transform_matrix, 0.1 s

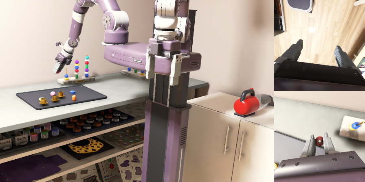R 97 -686 115, 21 -49 -85, -92 -39 0, 27. L 324 364 309, 0 0 -100, 0 100 0, 94. Base. Camera 1077 1025 534, -67 -69 -26, -72 69 5
right matrix: 0.327 -0.922 0.209 0.097 -0.779 -0.388 -0.492 -0.686 0.535 -0.002 -0.845 0.115; gripper: 0.027
left matrix: -1.000 0.000 -0.001 0.324 0.000 1.000 -0.001 0.364 0.001 -0.001 -1.000 0.309; gripper: 0.094
base: 0.000 0.000 0.000

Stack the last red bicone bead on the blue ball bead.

right matrix: 0.251 -0.955 0.161 0.051 -0.807 -0.298 -0.509 -0.711 0.534 -0.002 -0.846 0.124; gripper: 0.017
